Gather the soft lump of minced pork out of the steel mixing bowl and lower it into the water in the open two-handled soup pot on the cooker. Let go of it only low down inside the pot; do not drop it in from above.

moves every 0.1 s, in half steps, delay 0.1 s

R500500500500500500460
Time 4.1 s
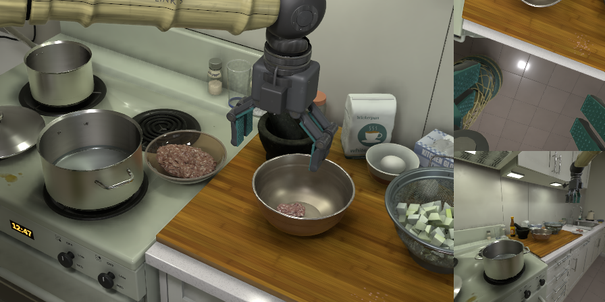C537 R525649447500600500588500453112e413577407

R500504506500502500460
R504512518500508500460
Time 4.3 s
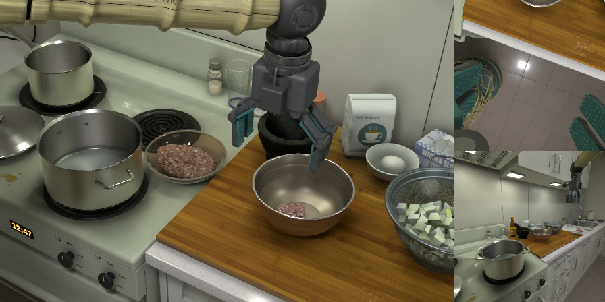C537 R525650448500600500588500452092e413577407

R511524539499516503470
R520538559499524503500
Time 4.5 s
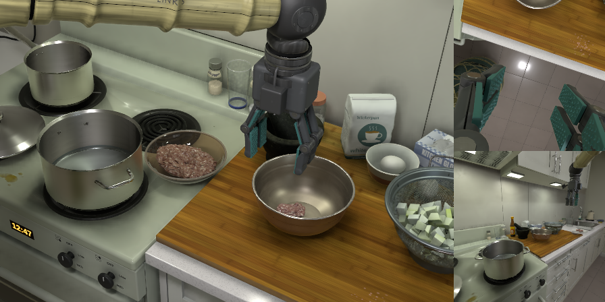C537 R526651450500600500586500449065e413578409

R525550574497532503500
R525556582497536503500e535538592
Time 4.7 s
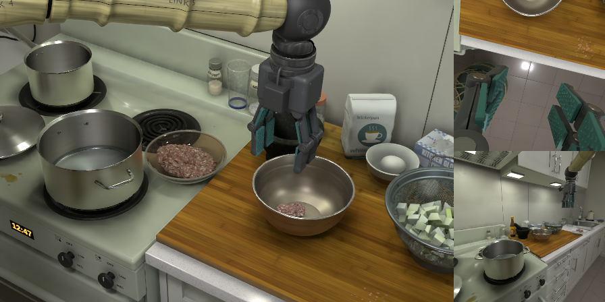C537 R528656457499600499580501441062e416580415

R526558586499538503500e535542592
R526560586499540503500e537546585
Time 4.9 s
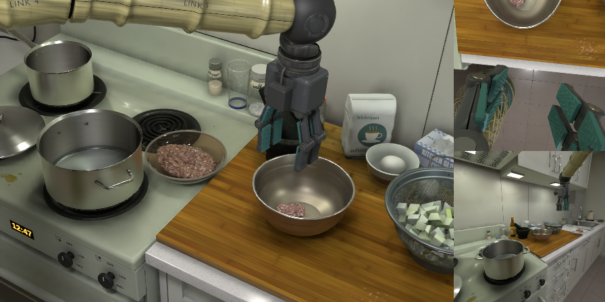C537 R531662466497600498571501430062e420584425

R527562582499538503500e539548580
R527564582499538503500
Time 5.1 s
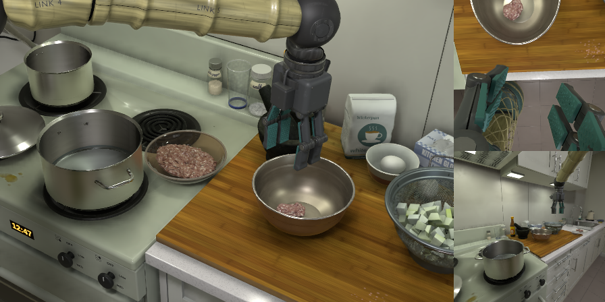C537 R534669475496600498560501420062e424589434

R525566582499538503500
R525568580499538503500
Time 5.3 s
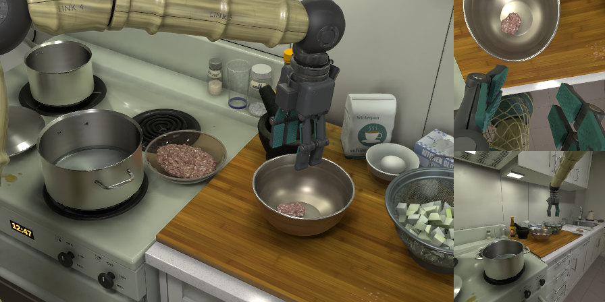C537 R538678486494600497545501411062e431597446

R525572574499538503500
R523574570499540503500e535560562
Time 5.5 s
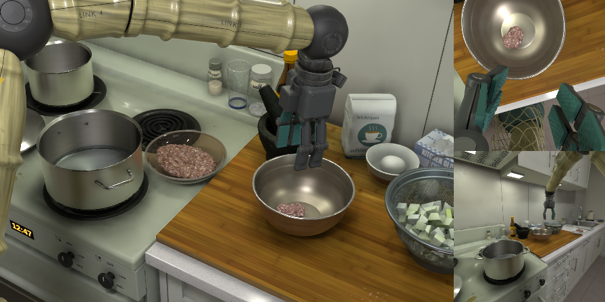C537 R540684493492600497535500406062e433600450

R521572563501538502500e530558558
R516568554501534502500
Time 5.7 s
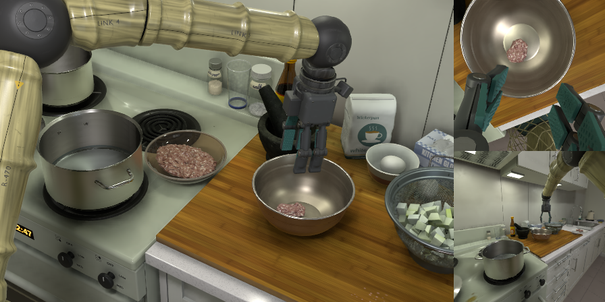C537 R542692500491600498521500402062e437607457

R510554537501526502500
R507536521500516500500
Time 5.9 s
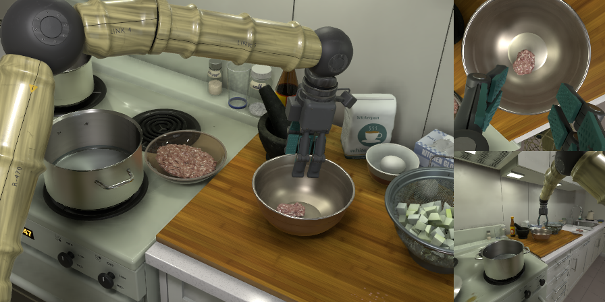C537 R544700506489599499507500400062e442614464

R503518509500510500500
hold
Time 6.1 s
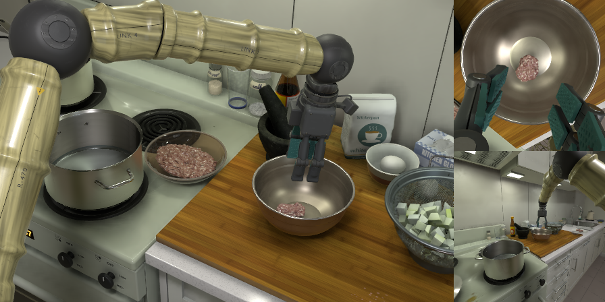C537 R544703507489599499504499400062e442615464

R500500500
hold
hold
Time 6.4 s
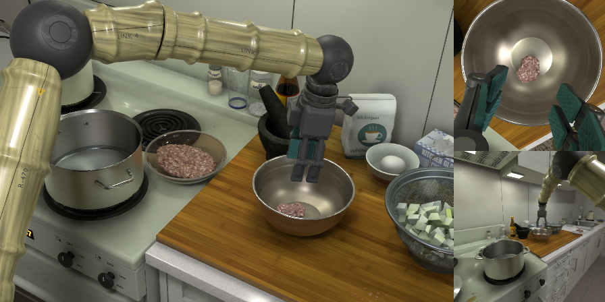C537 R544703508489599499503500400062e442616465

R498506501
R497516499
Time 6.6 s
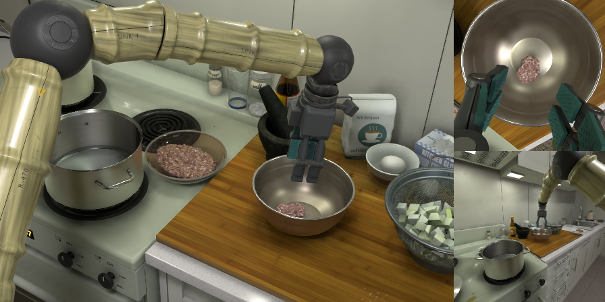C537 R544703508489599499503500400062e443616465

R497536499
R496556501501500502500e507520515
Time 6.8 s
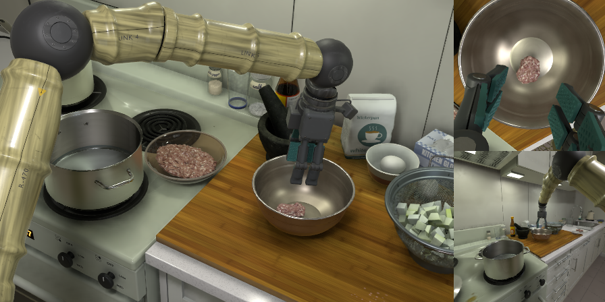C537 R544705508489599499503500400062e443616465

R494570502e510524518
R494572502501500502500e510524518
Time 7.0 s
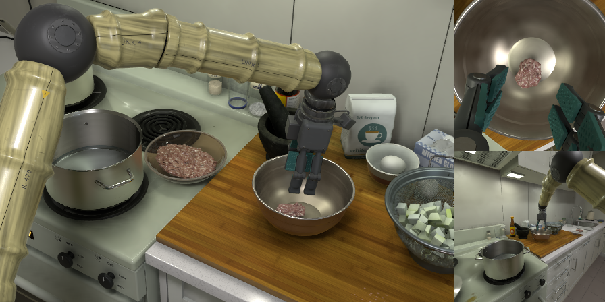C537 R544714508488599499503500400062e444619468

R494566500
R491558499501500502500
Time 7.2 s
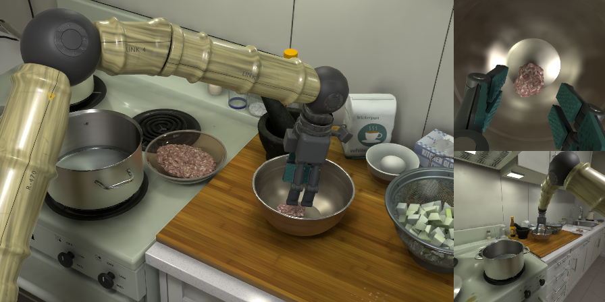C537 R543720508487599499503500400062e444621469

R492546501
R494536500
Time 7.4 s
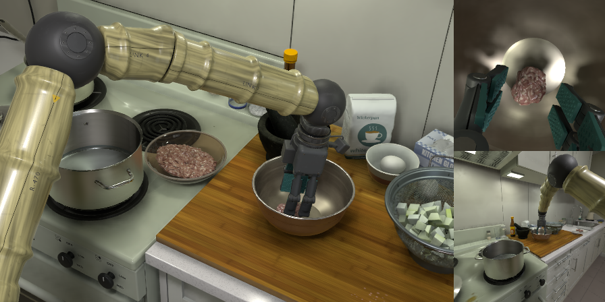C537 R542727508487599500503500400062e446623470

R496526499
R497516499
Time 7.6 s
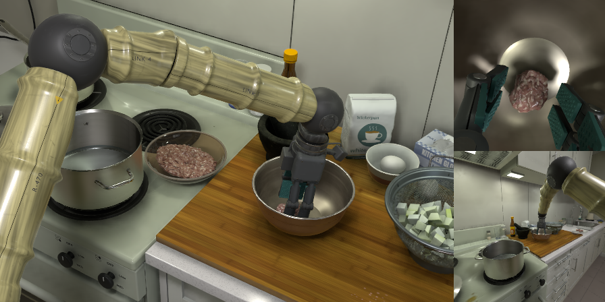C537 R542730508486599500503500400062e446624470

R498506501
R498502501
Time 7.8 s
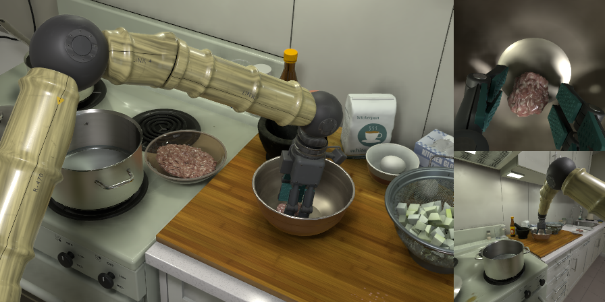C537 R542732508487599500503500400062e447624471

hold
hold
R500498500500500500470
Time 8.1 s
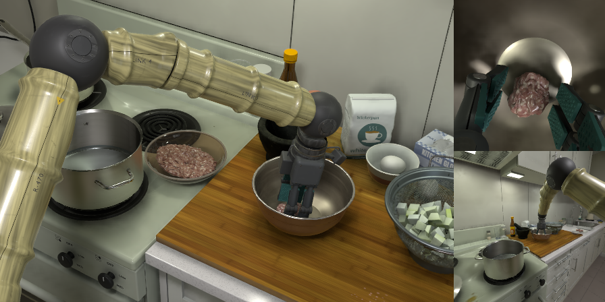C537 R542732508487599500503500400062e447624471

hold
hold
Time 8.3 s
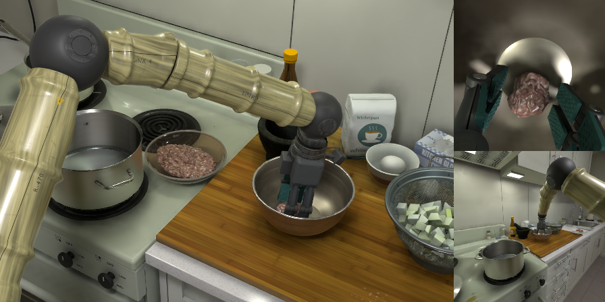C537 R542732508487599500503500400062e447624471

hold
hold
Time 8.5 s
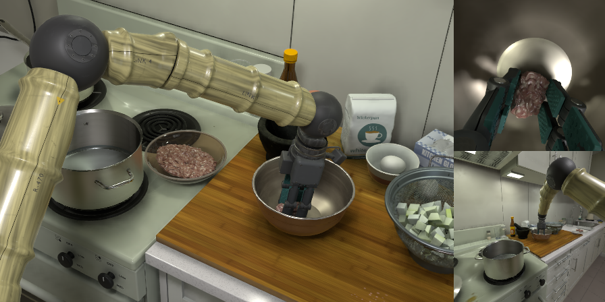C537 R542732508487599500503500400032e447624471

hold
R498492501499500498497
R498482501499500496496
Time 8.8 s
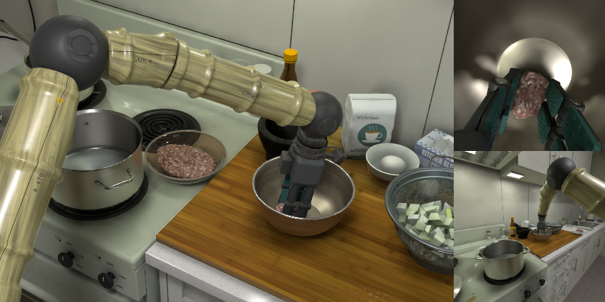C537 R542732508487599500503500400032e447624471

R497464499500500494500e475490500
R497450499501500491500e468480494
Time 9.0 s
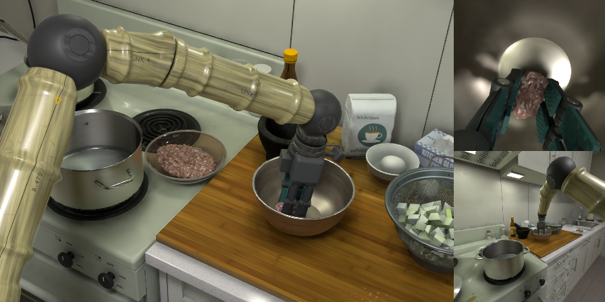C537 R542729508488599499503500400029e444623471

R492432503501500491500e474460473
R489420504499500492500e477448461
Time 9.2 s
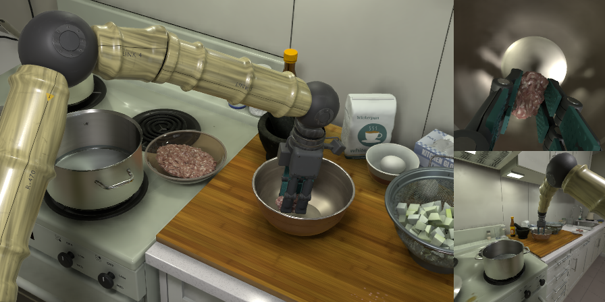C537 R541725508491600500503500400029e442622470

R486420503499500492500e479444454
R483430506499500492500e475454462
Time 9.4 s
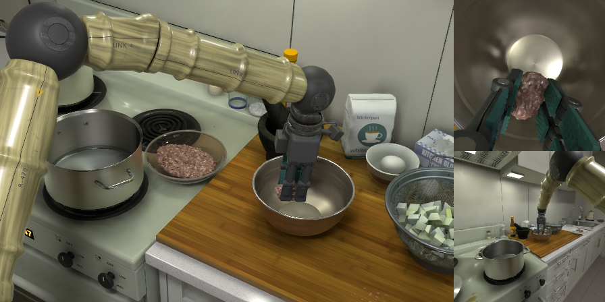C537 R540716508494600500503500400029e439616466

R485448505500500494500e478468472
R489468504501500496500e485478480
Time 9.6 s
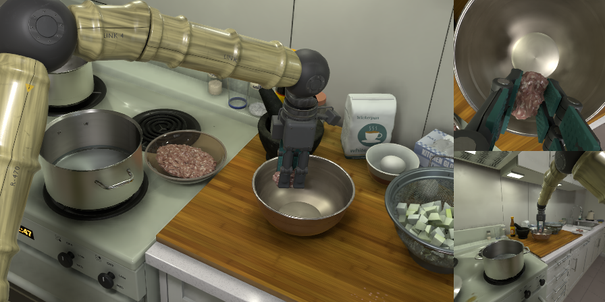C537 R538709509497600500503500400029e437611462

R494486502e494488489
Re499496496
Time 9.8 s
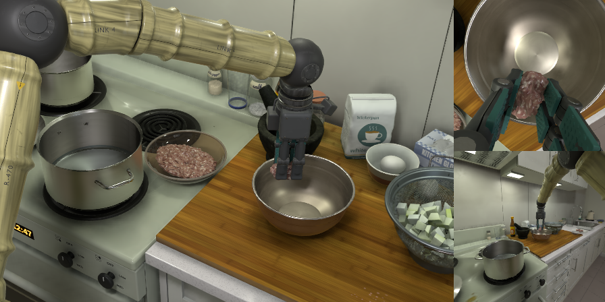C537 R537705509500600500503500400029e435609459

hold
hold
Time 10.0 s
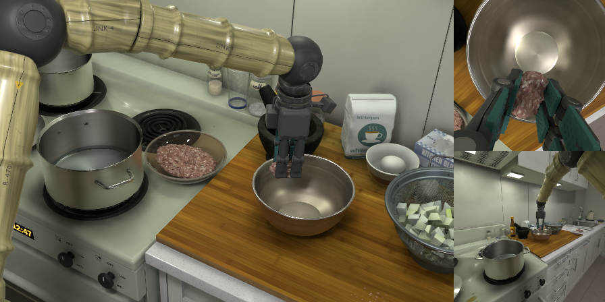C537 R537704509500600500503500400029e435608459

R486492503500498500500e497486486
R471484508499496498500e492474471
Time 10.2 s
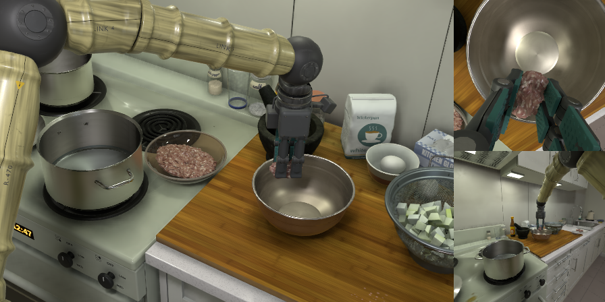C537 R537704509499600500503500400029e435608459

R446472514499492498500e480462460
R423466521500488500500e465460459
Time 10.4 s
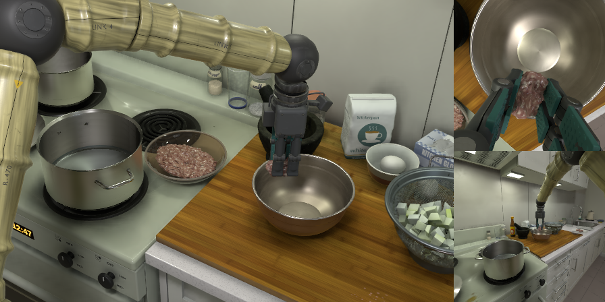C537 R534703510500600500504500400029e434605456

R406464529500486500500e458458455
R398470530500486500500e459460453
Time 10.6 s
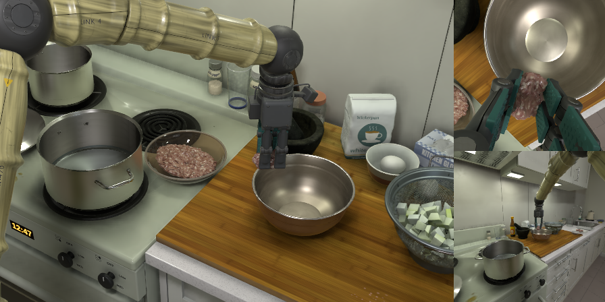C537 R526700512500600500508500400029e431601452

R396474530501484502500e468460449
R394482531501482502500e467468456
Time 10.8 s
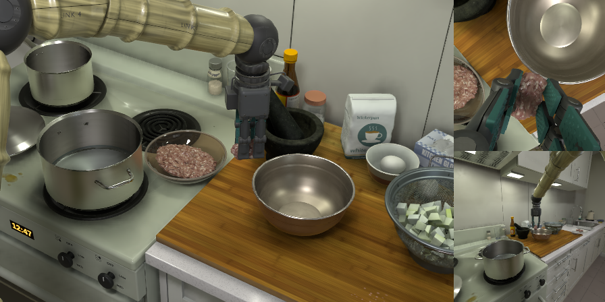C537 R512696516501600500515500401029e424594444

R394488531501484502500e473472458
R392494532501484502500e485474456
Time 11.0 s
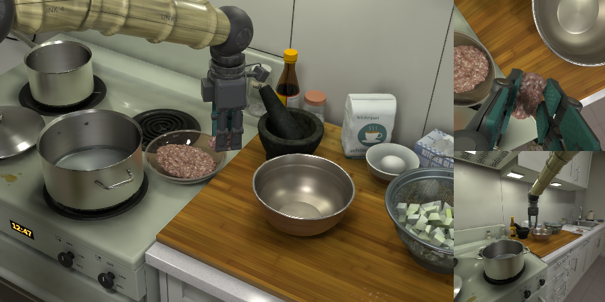C537 R504694519501600500520500402029e422593442

R394494531501484502500e493476460
R394498531501484502500e500480462
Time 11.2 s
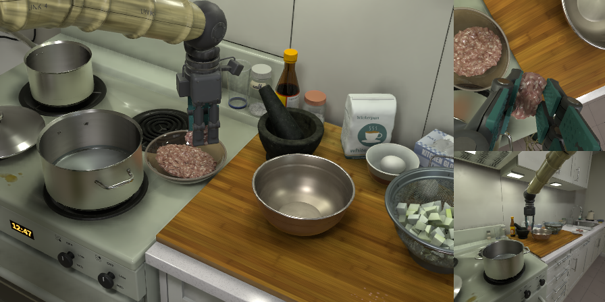C537 R492694522501600500526500403028e420590437

R392498532501482502500e493484473
R392500532501482502500e497488478
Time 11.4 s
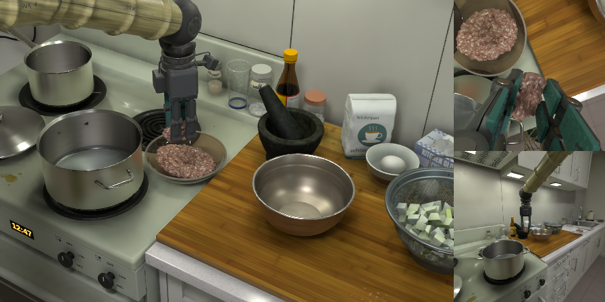C537 R478693526500600500533500406028e418587432

R392502532500484500500e510490480
R394504531501484502500e510494486
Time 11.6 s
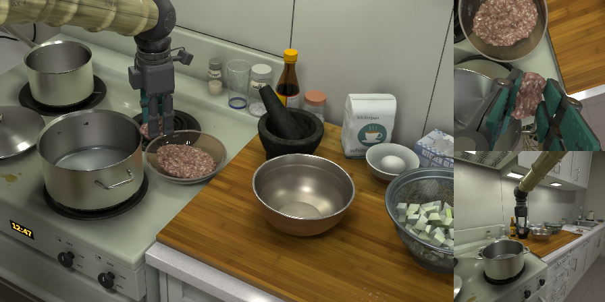C537 R469693529500600500538500408028e417587431

R398516530501484502500e509498497
R400532529501486502500e509504509
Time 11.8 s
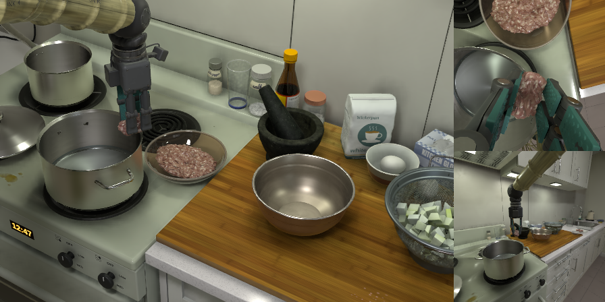C537 R458694532501600500544500410028e418586429

R414556526501488502500e520512521
R431574521501490502500e523518532
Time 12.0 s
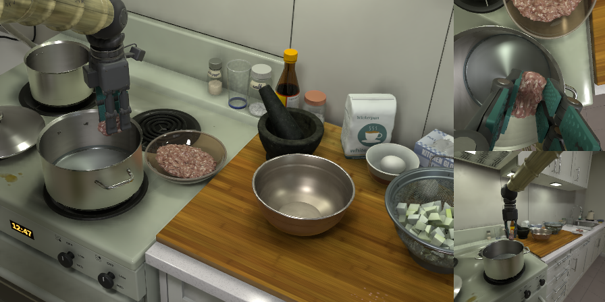C537 R444699536501600500550500413028e419587432

R454588513e516524541
R471592508e506526544
